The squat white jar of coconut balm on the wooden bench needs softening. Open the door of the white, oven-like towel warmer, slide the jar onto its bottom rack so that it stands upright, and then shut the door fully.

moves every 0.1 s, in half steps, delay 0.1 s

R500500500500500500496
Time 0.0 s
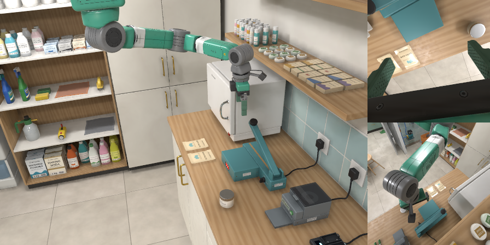C530 R552660549503600503503503400110e489600608

R497498512501496497500
R489494529502492490492
R479490555505486482500
R471488572507480477492
R467486587509476472500
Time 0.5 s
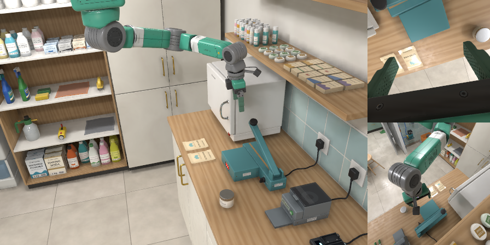C530 R549658558513599507512506401090e481600617

R464484591509474472493
R464482595511474471500
R465482594511474471492
R463482593511474471500
R463482593509474472492
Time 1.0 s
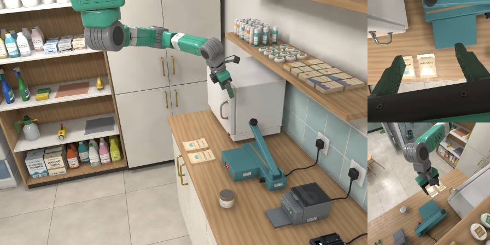C530 R541654579533592520534508406075e464600629

R463482593509474472500
R464482595509474470492
R464482591509476472500
R465482588510476474497
R470484575509480476500
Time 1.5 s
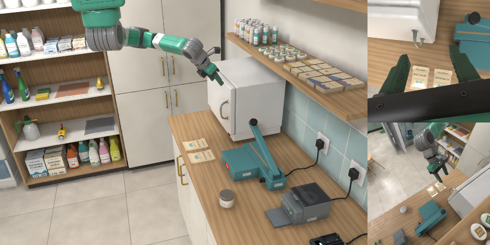C530 R530649605550578537557503418056e435601639

R475488557507484482500
R485494535504490489500
R494496516
hold
hold
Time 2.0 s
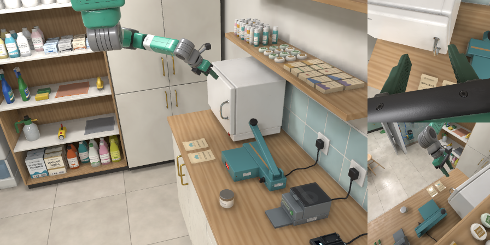C530 R527647613553573543563500422056e426602639

hold
R500506500
R500518500e500514500
R500534500e500530500
R500548500e500544500
R500552500e500548500
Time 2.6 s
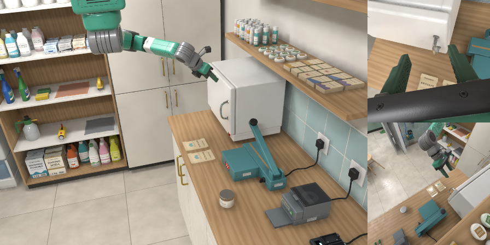C530 R527652613553573543563500422056e426605639

R500550500e500548500
R500544500e500546500
R500546500e500546500
R500544500e500546500
R500542500e500544500
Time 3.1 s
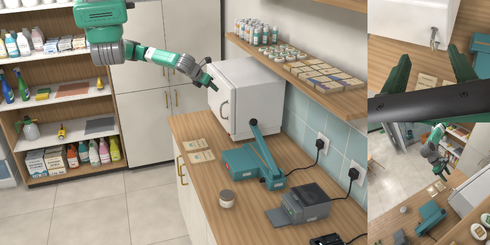C530 R527666613553573543563500422056e426619639

R500532500e501540502
R500518500
hold
hold
hold
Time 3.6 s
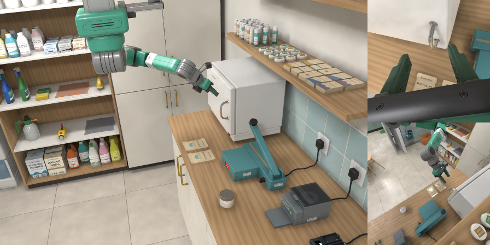C530 R527670613553573543563500422056e426624639

hold
R504524505501504497497
R509552511503510497492
R514580518504516494500
R519594522504518494495
R522604525504520494500
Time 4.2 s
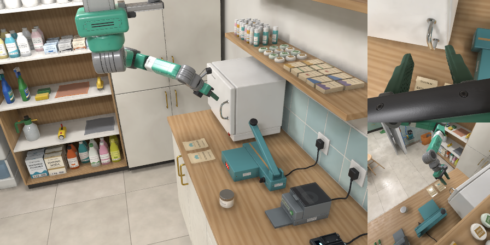C530 R529681616559570541557500418043e422628638

R527598525504518494495
R534580527502514495500e503534488
R540560526499508498496e519528489
R541542523
R537530519500500500500
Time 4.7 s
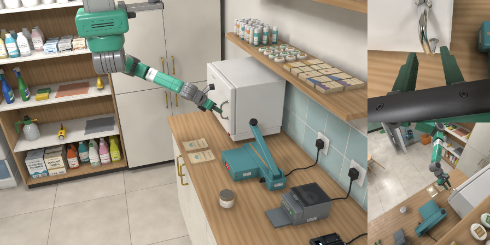C530 R536701621565567535547500412034e423635636

R523518512
hold
hold
R500500500500500500466
R500500500
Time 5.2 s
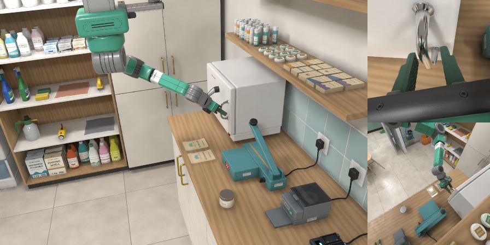C530 R541705624565567535547500412034e427636635

hold
hold
hold
hold
R476500495499498498500
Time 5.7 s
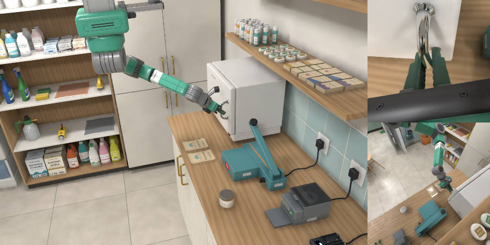C530 R541705624565567535548500412011e427636635

R449500494499496498500
R415500496500492500500
R399500499498490501500
R389500506498492501500
R387502511498494501500e392484489
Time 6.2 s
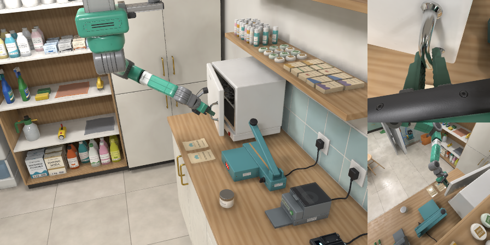C530 R521705624564567538551500414012e409636634

R386502520e390474483
R386502524e390464479
R388502533499500503500e394452477
R392502537499502503500
R393502545501506502500
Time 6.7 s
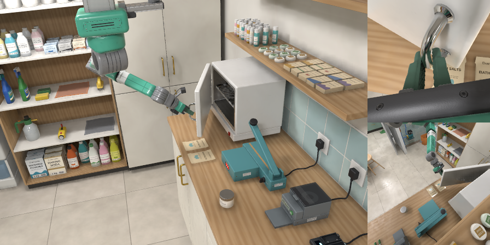C530 R494705630564567537551500414012e382626629

R396502551500510500500
R399504558501512502500
R403504563501514502500
R410504569501518502500
R414504571501520502500
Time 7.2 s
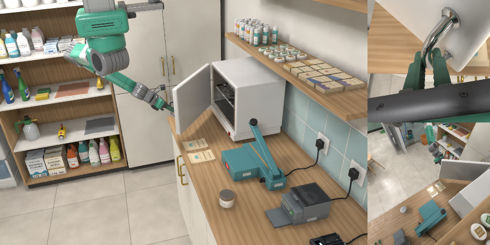C530 R469704644569567529539499408013e363609621

R419504578501524502500
R423504583501528502500
R427504587501530502500
R433504591503530501500e507508506
R439504593503530501500e522516519
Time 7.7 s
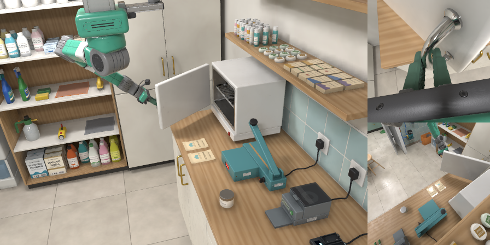C530 R450704663573567510514499401012e359605617

R446504596503532501500e535524528
R453504595503534501500e550534539
R462504591503532501500e561542543
R472504574503526501500e562538540
R482504554503520501500
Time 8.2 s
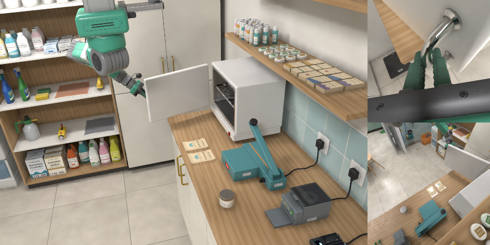C530 R438704684573567489486499401012e371612626

R491504530
hold
hold
hold
R501504502502500499521
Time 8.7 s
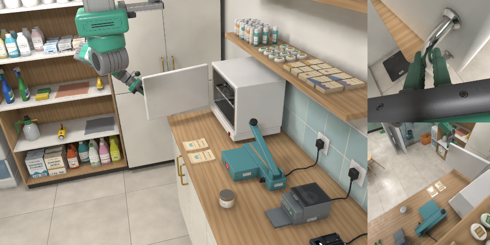C530 R437704688573567486481500402012e375614628

hold
hold
R503500501
R488498503
R466496507e486512489
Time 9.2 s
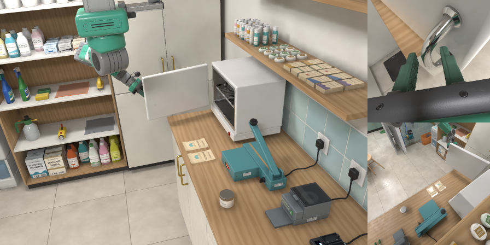C530 R436705688573567486481500402033e375615628

R434492510
R411490507
R414492484
R445502439500504500500
R480510402500506500500
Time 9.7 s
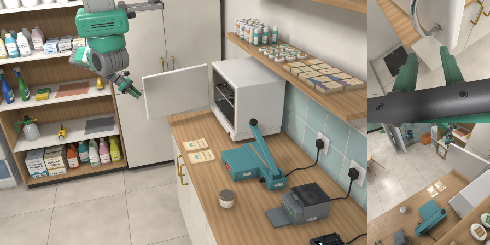C530 R420703687573567487482501402033e370617624

R508514385500506500500
R525516384500508500503e450470457
R536516383497510499500
R546516387497514499500
R556516390499518498500
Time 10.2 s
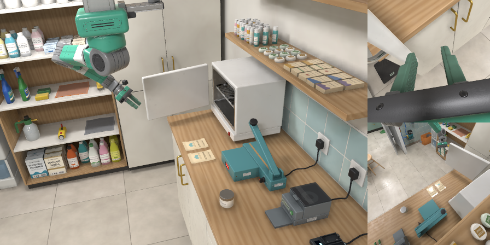C530 R425707656572567481474500404036e354609611

R569514399498522496505
R578514409497526497500
R587514415497528497504
R591514420497530497500
R594514421496532495504e556518552
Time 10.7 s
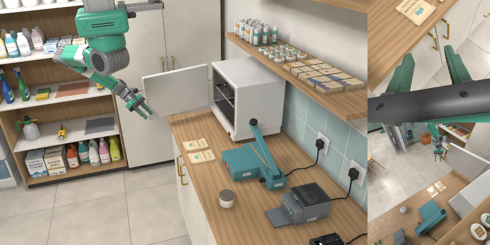C530 R442711635568565466456500410045e356611613

R596512425496534495500
R594510425498532496503
R592512426498532496500
R592514422496530495504
R588512423496528495500
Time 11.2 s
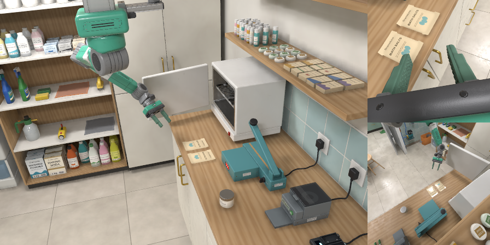C530 R469714614557561445430500428056e376618628

R584512419496524495505
R583510415496522495500
R578510409495520494505
R573510404493516494500
R568510402492512492505e571542508
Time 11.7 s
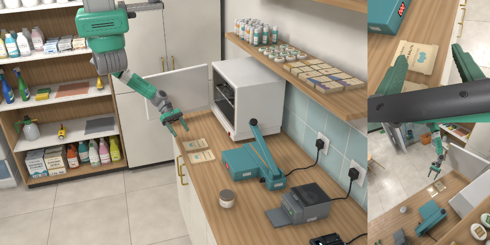C530 R489717592548556432418500443066e396627634

R565510399490508493500e566542501
R561508396490506493506e560548493
R557508392490502493500e555552486
R553512393490502493504e554554483
R550514392491502495500e556556477
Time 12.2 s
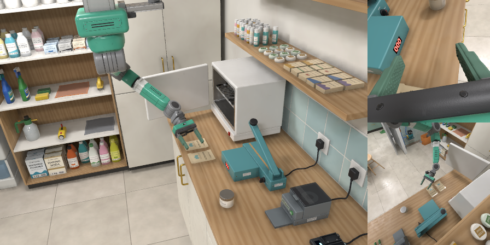C530 R503719568547548426416501446082e408637633

R549516393493500494505e558558472
R546518392493500494500
R545524390494500496503
R544526393494500496500
R541526396494500496503
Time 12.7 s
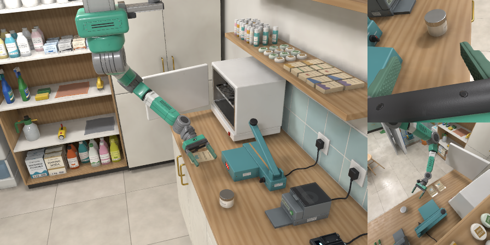C530 R516725538548541422415501447089e426655624

R538528398
R532526414497500499500
R525522432
R514516457499500498500
R507506482
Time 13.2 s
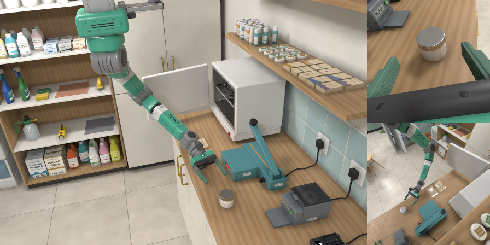C530 R524731518549538421415501448092e437665612

hold
hold
hold
R508514488
R516530473
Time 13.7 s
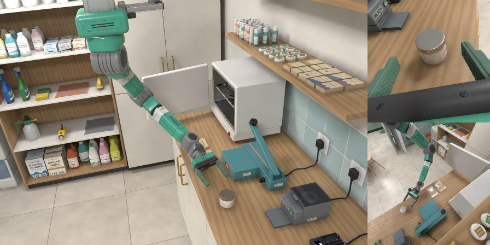C530 R524732518549538421415501448092e437666611

R527546453
R533552446500500500495
R534548443
R533540446500500500491
R528530455
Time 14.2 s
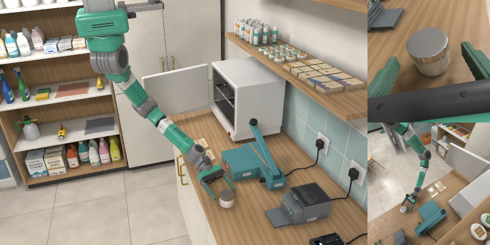C530 R531742506548537421414501448092e442674598

R522520462
R513510479
hold
hold
R501500502500500500460
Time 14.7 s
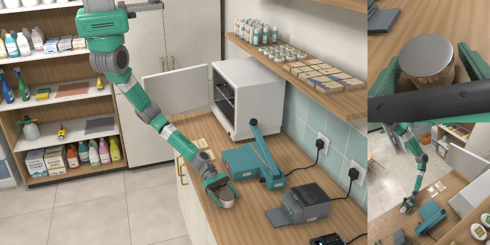C530 R535746500548537421415501448083e447677588

R500500500500500500460
R500500500500500500460
R500500500500500500490
R500500500500500500490
R500500500500500500490
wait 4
R497476503
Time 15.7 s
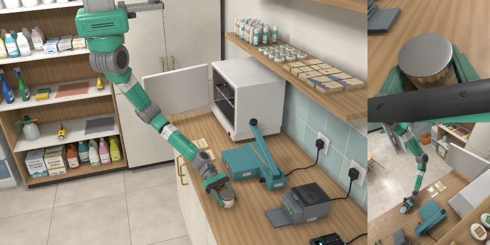C530 R535746500548537421414500448058e447677588

R493450510500498500500
R491424524500496500500
R483414536500494500500
R479418562500486500500
R478434584500480500500
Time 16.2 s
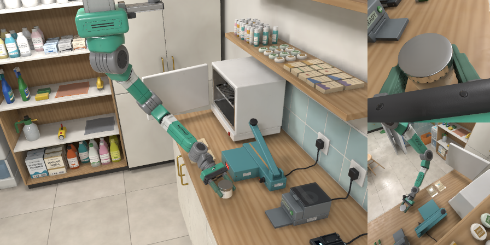C530 R533733504551538422416501446058e448669602

R479454601497474499500
R482468611497470499500
R481480616498468501500
R481484616500468500500
R482488617500470500500
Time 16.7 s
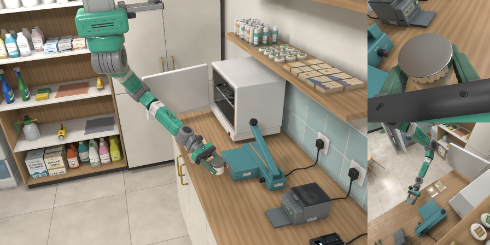C530 R527721532568538438433500426058e426660619

R478490617499470498500
R481492620499470498500
R477496615500470500500
R480498618500470500500
R477500620500470500500
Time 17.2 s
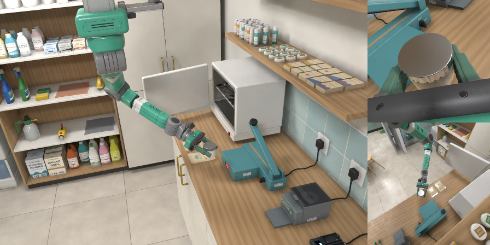C530 R522719558581537455452500412058e405658619

R478500617500470500500
R477500620502468499500
R477502620502470499500
R475502621500470500500
R477502620500470500500
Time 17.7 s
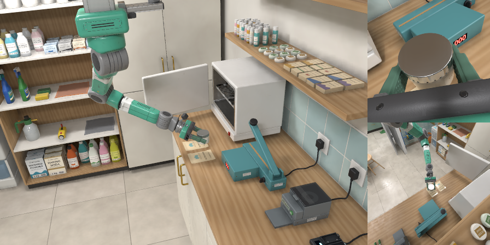C530 R515719592591537480478500402058e385658610

R475500621500470500500
R479502619500470500500
R484502621500470500500
R495502621500470500500
R504502621500472500500
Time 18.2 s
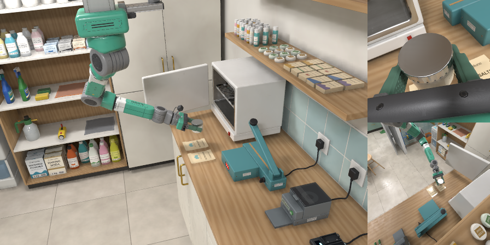C530 R510720622593537503504500400058e380659606

R519502621500474500500
R530502616502476499500
R541502607502478499500
R546502593500482500500
R541502573500486500500
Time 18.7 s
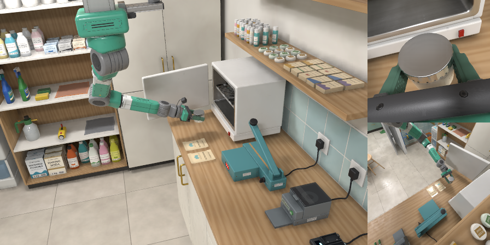C530 R516721651590537522524500403058e392661611

R534502551500490500500
R520502524
hold
R500500500
hold
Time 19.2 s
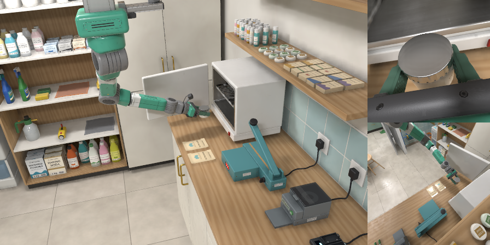C530 R522721660589537528530500405058e398661613

hold
R522500505
R548502514
R576502523
R587504527
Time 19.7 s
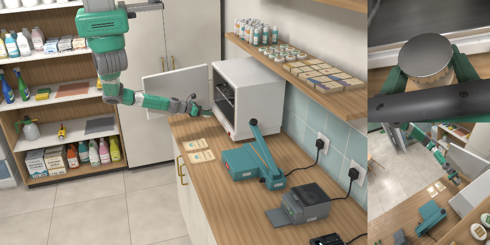C530 R530721662589537527529500404058e406662615

R594502528
R593502527
R589502528
R588504526e610496492
R586504525
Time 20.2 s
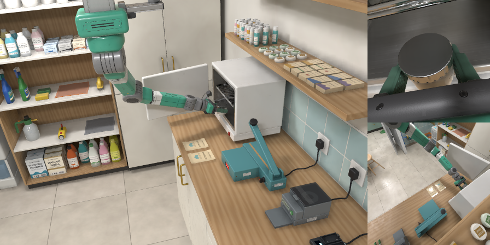C530 R552722669589537527529500404058e432662616

R577504525
R561510519
R542514512
R522512505
R508506503500498500526
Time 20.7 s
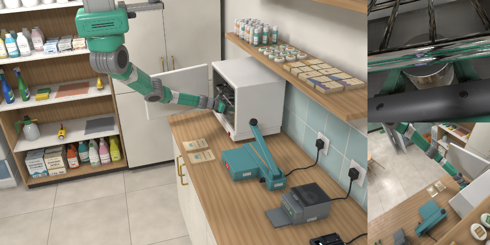C530 R566725673589537527529500404058e455659610

hold
R499500498500500500500
hold
hold
R500500500
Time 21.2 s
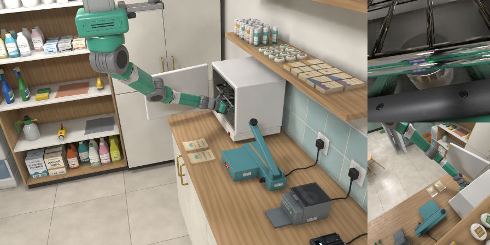C530 R566725674589537528530500405084e456659610

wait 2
R478498495
R453496488
R421498480
R415494472
R402488467
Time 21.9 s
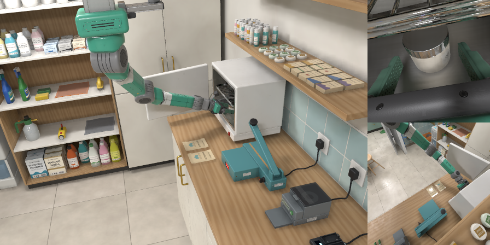C530 R554724670589537528530500405084e435663614

R396484468500502500497
R391482466499504503500
R389482466499508507493
R389484466499510513500
R389486466497514517494
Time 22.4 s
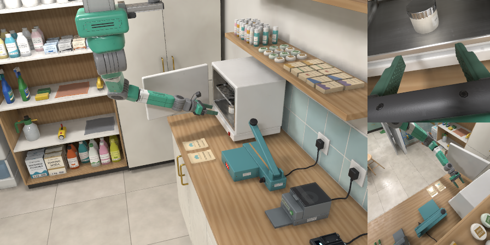C530 R527720661588541525527501404076e403655621

R387486467496516519500
R385486468496516521494
R384486466496516521500
R387486467496516519494
R387486472497516517500
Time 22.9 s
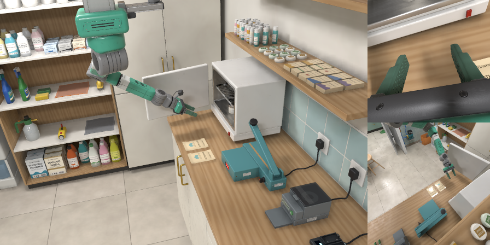C530 R498716652582556513515501401058e383631627

R387484473498514516495
R385484477498512516500
R384484481498512514495
R384486486499510512500e429448459
R383486489500508509496e430456450
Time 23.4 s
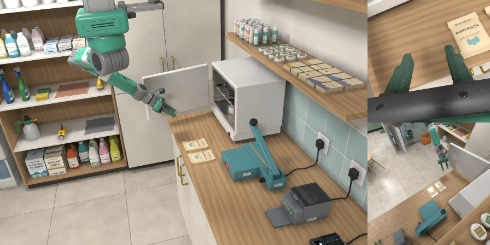C530 R469713645575566504505500400048e365616621

R385484492501506506500e430464441
R384484495500506504496e430474431
R384486501499506503500e439482431
R388484513499506503497
R395480534499506503500
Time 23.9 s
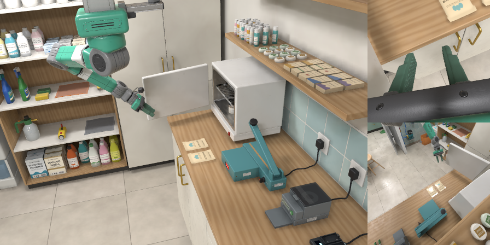C530 R440709644573569501501500400037e349609605

R404478556501508502500
R425476577501510502500
R442474591501512502500
R460474603500512500500
R467476607500512500500
